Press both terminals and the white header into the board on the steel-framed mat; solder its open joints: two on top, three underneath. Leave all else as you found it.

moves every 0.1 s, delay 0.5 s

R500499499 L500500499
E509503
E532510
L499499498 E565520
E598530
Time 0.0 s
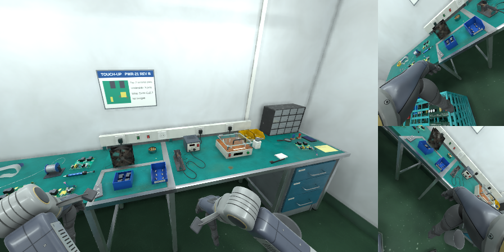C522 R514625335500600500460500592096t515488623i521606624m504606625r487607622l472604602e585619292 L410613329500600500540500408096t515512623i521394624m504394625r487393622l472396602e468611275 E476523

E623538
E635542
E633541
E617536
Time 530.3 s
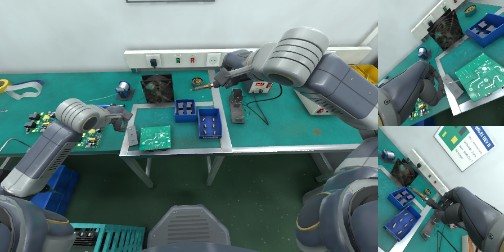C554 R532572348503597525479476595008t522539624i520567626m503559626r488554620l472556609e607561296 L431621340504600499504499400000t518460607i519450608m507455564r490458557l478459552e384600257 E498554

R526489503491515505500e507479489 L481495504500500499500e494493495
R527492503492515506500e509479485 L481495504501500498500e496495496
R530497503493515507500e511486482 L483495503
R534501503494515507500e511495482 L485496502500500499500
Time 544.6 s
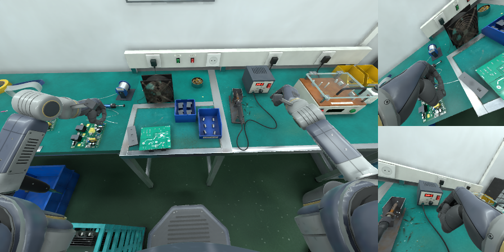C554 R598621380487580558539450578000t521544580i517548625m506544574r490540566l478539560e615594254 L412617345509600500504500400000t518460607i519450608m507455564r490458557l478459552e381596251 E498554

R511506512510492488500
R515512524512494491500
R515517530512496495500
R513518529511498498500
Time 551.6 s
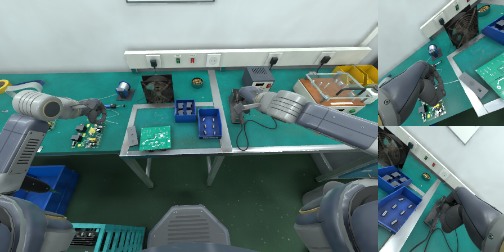C554 R544610354496597524487476596000t521544580i518548625m506544574r490540566l478539560e618562278 L412617345509600500504500400000t518460607i519450608m507455564r490458557l478459552e381596251 E498554

R448507488494501499500e448503540
R448510490495501499500e447506534
R449514492496500500500e447510526
R450516493497500500500e448509521
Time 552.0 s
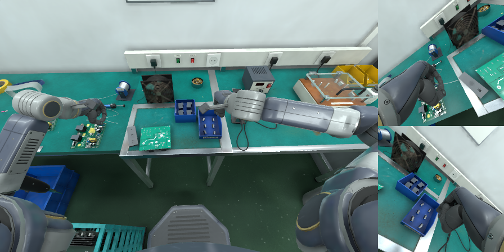C554 R523611350498599516489484598000t521544580i518548625m506544574r490540566l478539560e607562296 L412617345509600500504500400000t518460607i519450608m507455564r490458557l478459552e381596251 E498554

R451518493498500500500e447509516
R451518493498500500500e450511511
R452517494497500500500e450511506
R457516494e456510502
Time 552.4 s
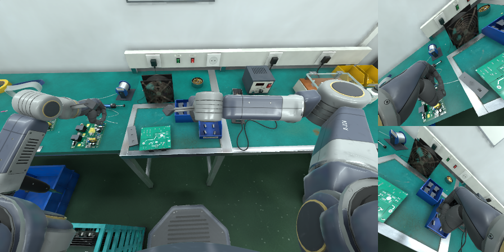C554 R498616345500600506491494599000t521544580i518548625m506544574r490540566l478539560e580565316 L412617345509600500504500400000t518460607i519450608m507455564r490458557l478459552e381596251 E498554

R464513495498500500500e462509499
R473510496e472507498
R481507497e481504498
R489503498500500501500e489501499
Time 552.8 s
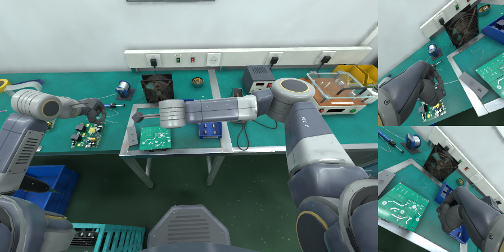C554 R476624342501600502491498600000t521544580i518548625m506544574r490540566l478539560e557569321 L412617345509600500504500400000t518460607i519450608m507455564r490458557l478459552e381596251 E498554

hold
hold
hold
hold
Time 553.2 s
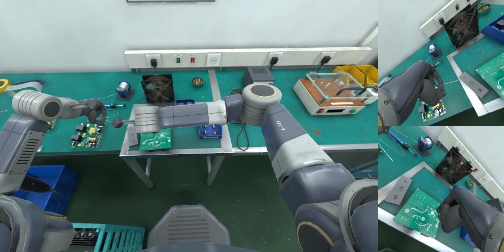C554 R463629341501600500491500600000t521544580i518548625m506544574r490540566l478539560e544572321 L412617345509600500504500400000t518460607i519450608m507455564r490458557l478459552e381596251 E498554

R501500499
hold
hold
hold
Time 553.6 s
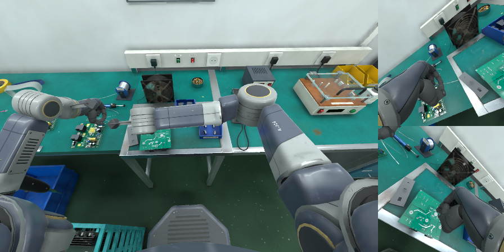C554 R462629341500600500491500600000t521544580i518548625m506544574r490540566l478539560e543572321 L412617345509600500504500400000t518460607i519450608m507455564r490458557l478459552e381596251 E498554

Ri499501500
Rt498499512i498515504m500501506r500500502
Rt496484534i498544502m499515526r499502518l500499508
Rt496455541i501567490m498550540r497529544l498509532
Rt496428518i503565479m498571529r496566543l494546544
Rt495437495i503537482m499566507r497581519l492583517
Ri504517487r501557497l492574492
Rt500486489m500519493l498540477
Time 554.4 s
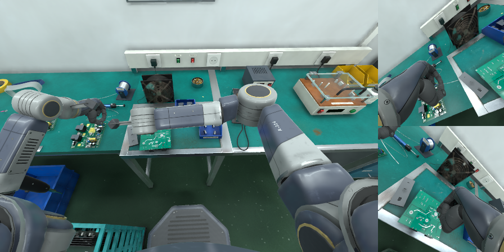C554 R462629341500600500491500600000t521544583i517552626m506544576r490540566l478539560e543572321 L412617345509600500504500400000t518460607i519450608m507455564r490458557l478459552e381596251 E498554

Rr501512493l500511488
R501500499t502499499i501498502m500500502r500502501l502500500
R500507499t501505504i500495504m500496504
R499516498500499500500i500496504m500495504
